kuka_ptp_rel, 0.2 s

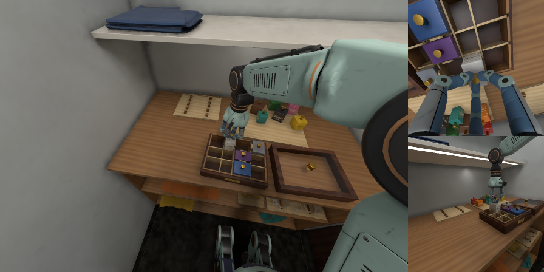R joints -21 11 96 -5 61 -17, 444 164 113, 2 0 -100, 76 64 2, 8, tips 0 -13 146, 10 5 146, -10 5 146. Torso joints 117. Base. Camera 66 222 560, 62 10 -78, 16 -99 0

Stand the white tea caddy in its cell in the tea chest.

PTP_REL {A1 0.02, A2 0.17, A3 0.69, A4 -0.04, A5 -0.87, A6 0.07}
GRIP(0.0)
